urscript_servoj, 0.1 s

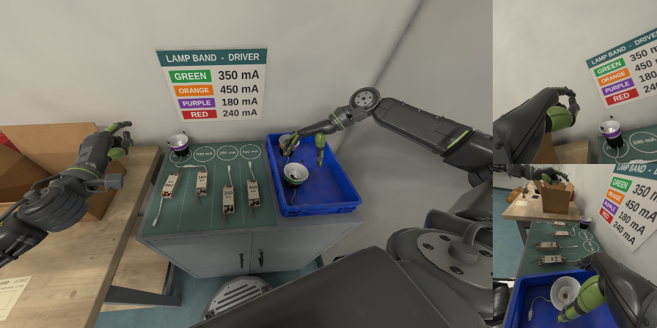R joints 62 83 -61 100 125 -69 -26, 392 -328 1051, -29 30 -91, 71 70 0, 96, tips 15 -9 124, 21 100 126, 4 103 126, -13 104 122, -27 101 104. L joints 59 63 -67 129 -3 -48 95, 538 165 1126, 67 -35 -65, -70 -3 -71, 0, tips 33 -78 95, 29 -109 121, 5 -40 64, -10 -38 59, -22 -37 54. Torso joints 477. Base. Head -20 48. Camera 97 -27 1444, 63 -22 -75, -34 -94 0
servoj([1.0806, 1.4457, -1.0678, 1.7495, 2.1785, -1.2049, -0.4594]) # right
rq_move(1) # right
set_thumb([0.015, -0.009, 0.124]) # right
set_index([0.021, 0.100, 0.126]) # right
set_middle([0.004, 0.103, 0.126]) # right
set_ring([-0.013, 0.104, 0.122]) # right
set_little([-0.027, 0.101, 0.104]) # right
servoj([1.0303, 1.1037, -1.1765, 2.2435, -0.0535, -0.8333, 1.6554]) # left
rq_move(255) # left
set_thumb([0.033, -0.078, 0.095]) # left
set_index([0.029, -0.109, 0.121]) # left
set_middle([0.005, -0.040, 0.064]) # left
set_ring([-0.010, -0.038, 0.059]) # left
set_little([-0.022, -0.037, 0.054]) # left
set_torso([0.477])
set_base([0.000, 0.000, 0.0000])
set_head([-0.3419, 0.8412])

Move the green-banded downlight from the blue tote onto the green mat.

servoj([1.0173, 1.4449, -1.0960, 1.7604, 2.1732, -1.1278, -0.5067]) # right
rq_move(0) # right
set_index([0.021, 0.104, 0.125]) # right
set_little([-0.028, 0.103, 0.104]) # right
set_index([0.029, -0.110, 0.121]) # left
set_base([0.000, 0.000, -0.0003])
